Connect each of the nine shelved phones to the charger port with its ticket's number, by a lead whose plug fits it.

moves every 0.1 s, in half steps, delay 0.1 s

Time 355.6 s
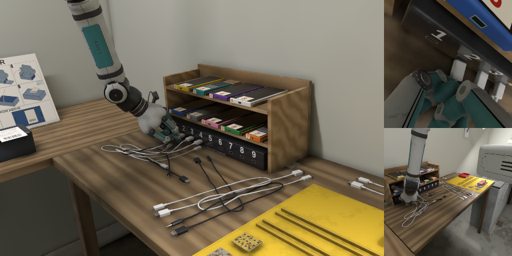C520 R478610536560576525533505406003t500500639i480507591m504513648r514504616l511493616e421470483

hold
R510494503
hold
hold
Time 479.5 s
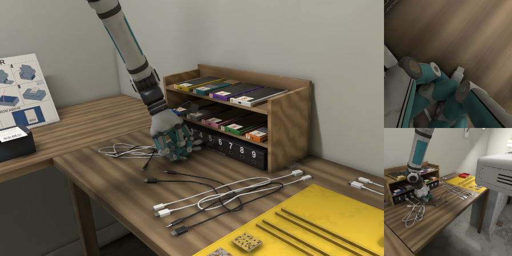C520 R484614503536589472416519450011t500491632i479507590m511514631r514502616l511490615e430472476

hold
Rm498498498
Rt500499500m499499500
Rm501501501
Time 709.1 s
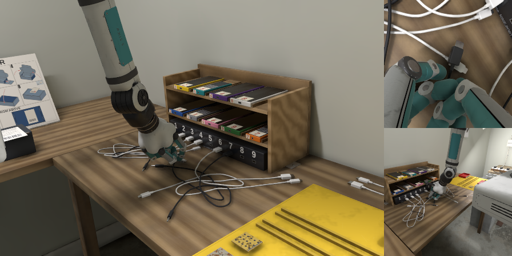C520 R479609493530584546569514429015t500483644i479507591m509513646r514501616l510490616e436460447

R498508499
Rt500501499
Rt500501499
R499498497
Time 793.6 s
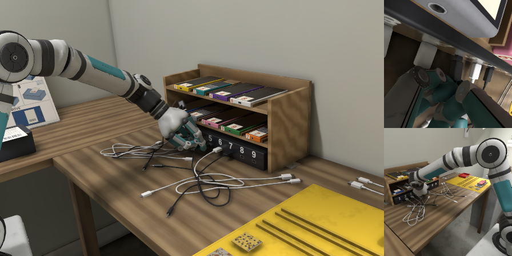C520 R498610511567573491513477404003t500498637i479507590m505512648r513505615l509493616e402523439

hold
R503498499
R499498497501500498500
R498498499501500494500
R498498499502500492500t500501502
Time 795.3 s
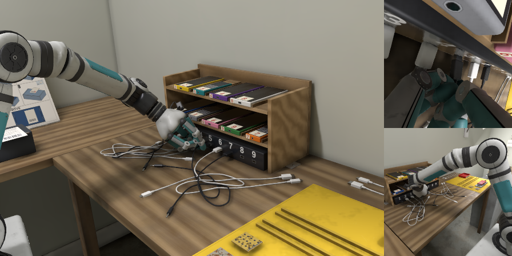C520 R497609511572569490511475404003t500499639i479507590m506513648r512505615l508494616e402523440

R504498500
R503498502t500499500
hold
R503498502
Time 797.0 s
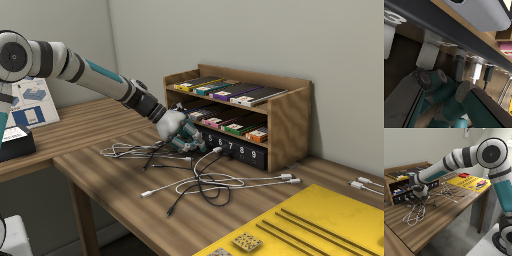C520 R497611511572569492511478403003t500500638i479507590m505513648r512505615l508494616e402523439

hold
R503502502
R504502500t500500499
hold
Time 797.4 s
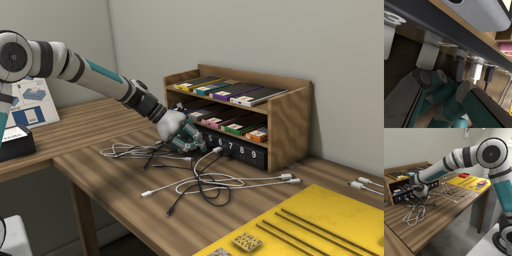C520 R497611511572569492511478403002t500500637i479507590m506512648r513505615l508494616e402523439

R504500500t500499500
R506500501
hold
R505500503t500499501
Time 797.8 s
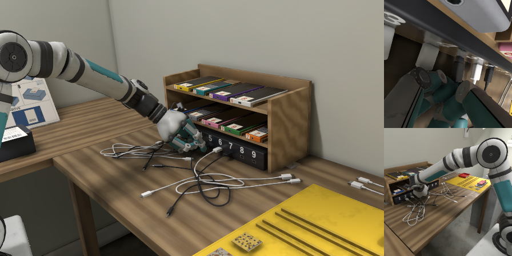C520 R498611511572569492511478403002t500500636i479507590m505512647r513505615l509494616e402523439

Rt500499502
Rt500499503
R505500503t500500502
Rt500500502
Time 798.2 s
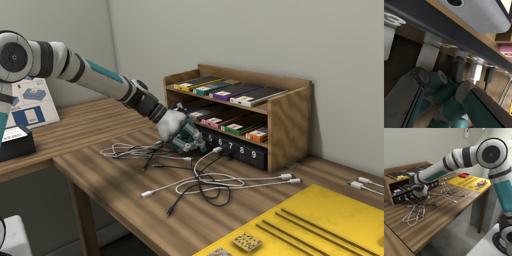C520 R498611511572569492511478403002t500500637i479507590m505512647r513505615l509494616e402523439

Rt500500502r499496496
R506500501
hold
Rt500496502r499496497l502504496
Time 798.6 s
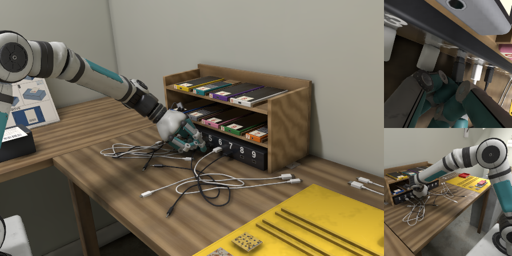C520 R497611511572569492511478403004t500501638i479507590m505514648r512506615l508495616e402523439

hold
R505500498498496499500
R502502497497490498500t500496502
R501502498492486498500
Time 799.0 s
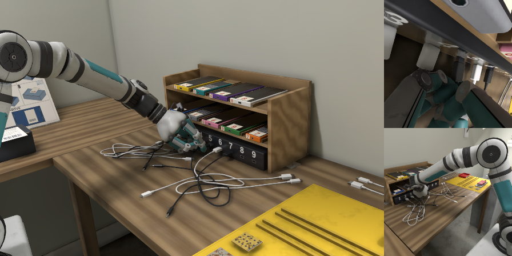C520 R498610511572569494514476404003t500500638i479507590m505513648r512506615l508495616e402523438

R499504497490484497500
R499506497490488497500
R501506498491492495500
R500506500492496493500
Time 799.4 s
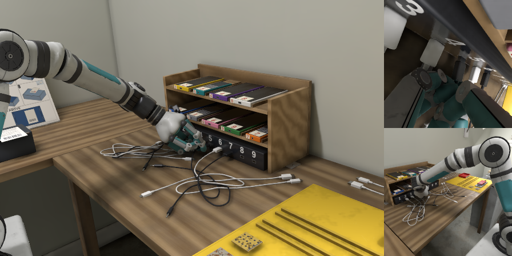C520 R497610511574567496521470407003t500500638i479507590m504513647r512506615l508495616e401522438

R502508501494498494500
R502508501495500497500
hold
R503510502
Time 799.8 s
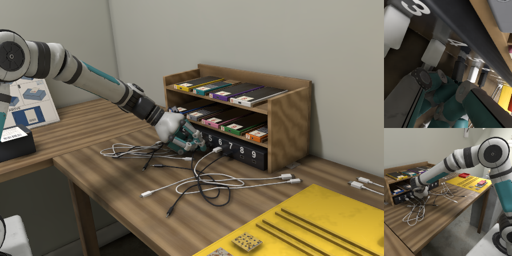C520 R497610511576565494521467408003t500500638i479507590m504513647r513506615l509495616e401523439

hold
hold
R506508501
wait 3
R505508503
Rt500500499
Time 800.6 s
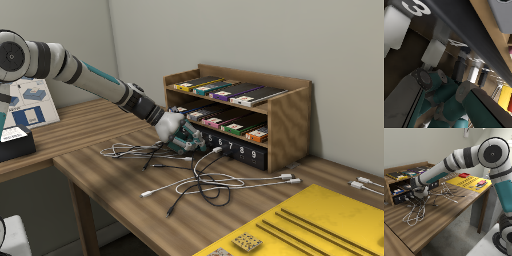C520 R497610511575565494521467408003t500500638i479507590m504513647r513506615l509495616e401523439

R507508504t500498501
Rt500496501
R508508502499500497500
hold
hold
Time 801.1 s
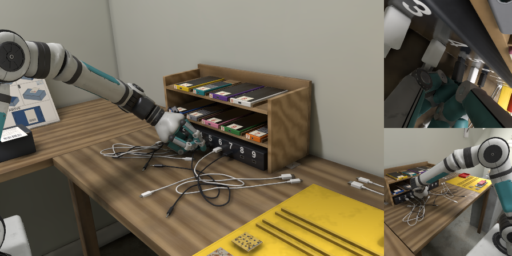C520 R497610511576565494521467408003t500501637i479507590m504513647r513506615l509495616e401523439

R507508504502500501500
R507506504507502504500
R507506504509502505500
R509504505509502505500
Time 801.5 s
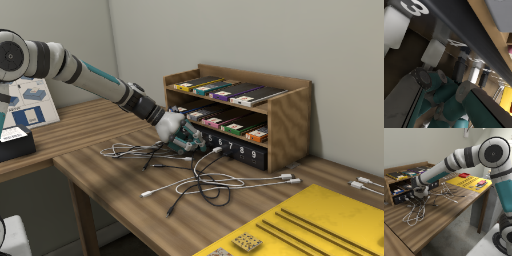C520 R497610511574567496522470407003t500500636i479507590m504513647r513506615l509495616e401522438

R509502505508504507500
R507502504510504508500
R507500504510502506500t500501501
R507498504510502506500
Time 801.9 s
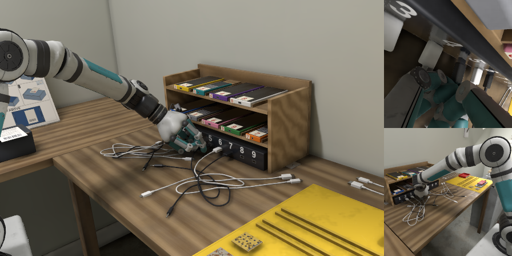C520 R498611511570571499521477405003t500500636i479507590m503513647r512506615l508495616e401522436

R507496504510502506500
R508496502510500506500t500501502
R508496502507500504500t500500502
Rt500498503
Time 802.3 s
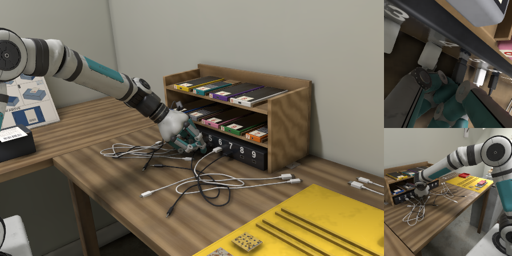C520 R498611511567574503521485403003t500501638i479507590m503514647r512507615l508495616e401521435

hold
hold
R507496504502498501500t500496503r498493495l503506493
R507496504503500502500t500497501
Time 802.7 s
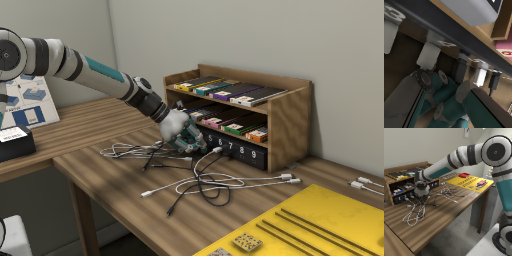C520 R498611511566575503521486403004t500501639i479507590m503514648r512507615l508496616e401521435

R510496503503500502500t500493503
R510496503503498502500
R510498503503498502500t500493502
R510500503
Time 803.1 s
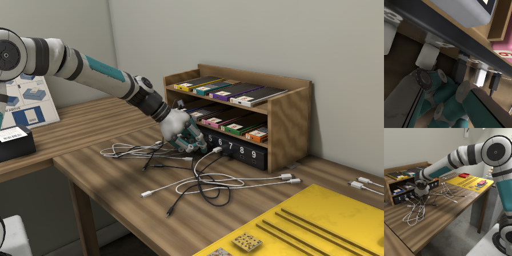C520 R498611511565576504521488403003t500500637i479507590m503514647r512507615l508495616e401521434

R509500505503500502500
R508500507
R510498508503500502500
R510496508503500502500
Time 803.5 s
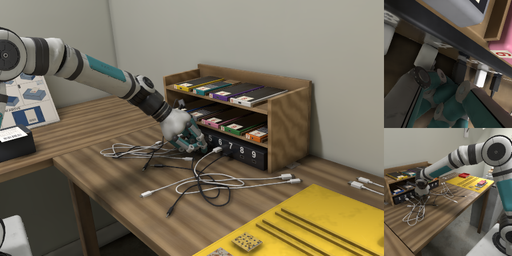C520 R498611511564576506521489403002t500500635i479507590m503513647r512507615l508495616e402521434

R510496508504500500500
R510496506504500500500
R510496506
R510498506
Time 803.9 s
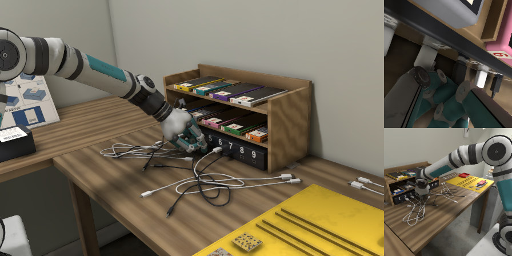C520 R498611512563577507521492403002t500500635i479507590m502513647r512507615l508495616e402521434

Rt500501503
hold
Rt500502503
Rt500500504
